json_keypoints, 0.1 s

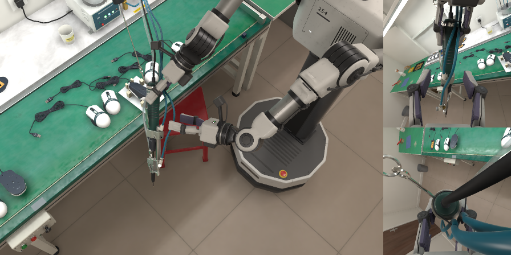R 752 -220 543, 70 -15 -70, -71 -26 -66, 38. L 752 -115 524, 38 -89 -25, -77 -16 -62, 63. Camera 1113 252 1532, -33 -29 -90, -71 70 4
{"right": {"points": [668.0, -202.3, 626.7, 772.6, -212.1, 561.8, 731.4, -227.4, 523.8]}, "left": {"points": [705.6, -8.2, 553.5, 719.9, -121.4, 498.0, 783.3, -108.4, 549.2]}}

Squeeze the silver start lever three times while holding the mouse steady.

{"right": {"points": [669.7, -192.4, 633.0, 772.8, -200.4, 567.4, 739.2, -212.6, 534.2]}, "left": {"points": [705.8, -7.2, 553.3, 720.2, -120.5, 497.9, 783.6, -107.4, 549.1]}}
